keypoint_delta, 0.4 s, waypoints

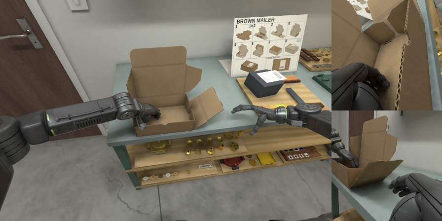R 308 493 369, -68 71 -19, -55 -32 78, 81, tips 13 -15 101, 18 93 102, 4 94 103, -11 94 100, -24 92 83. L -63 529 398, -3 100 5, -69 2 -73, 54, tips 12 -6 104, 18 -72 105, 3 -72 105, -10 -73 102, -22 -69 93. Base. Head -8 49. Camera 544, 0 75 66, 100 0 0

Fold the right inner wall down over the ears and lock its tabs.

R499500501502502501501503500t500500500i500500500m500500500r500500500l500500500 L498513499504500503498499497t502498500i500499500m500500500r500500500l499497499 B500500500
